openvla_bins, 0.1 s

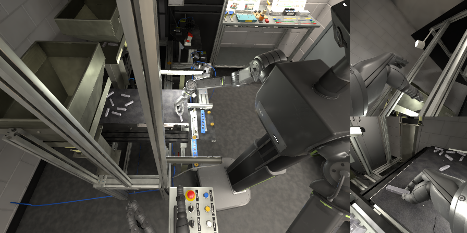R 32 -21 1072, 10 92 37, -98 16 -13, 1, tips 13 29 104, 13 48 106, 6 36 59, -8 34 53, -18 33 48. L -30 155 300, -31 -86 41, 82 -3 56, 81, tips 13 10 103, 18 -89 104, 3 -89 105, -11 -90 102, -24 -88 86. Base. Camera 1793, 2 -56 -83

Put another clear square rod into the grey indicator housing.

129 124 121 132 129 130 1 128 124 130 127 131 130 128 128 128 128 128 128 128 128 128 128 128 128 128 128 128 255 128 128 128 128 128 128 128 128 128 128 128 128 128 128 128 128 128 128
